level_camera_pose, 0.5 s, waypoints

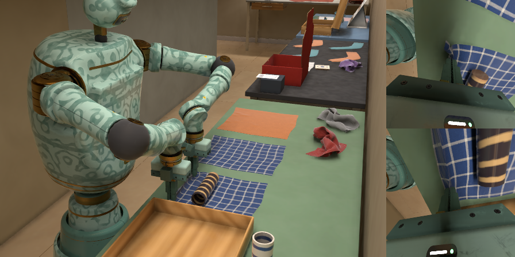R -67 690 1150, 0 100 1, 94 0 -34, 2. L -3 690 1308, 0 100 -1, 93 0 -37, 2. Base. Camera 1512, 0 38 93, 100 0 0
R483672537500600501594500466002 L499672577500600499593500463002 B500500500

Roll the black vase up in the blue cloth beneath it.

R489662535500600501594500466000 L505662575499600500593501464000
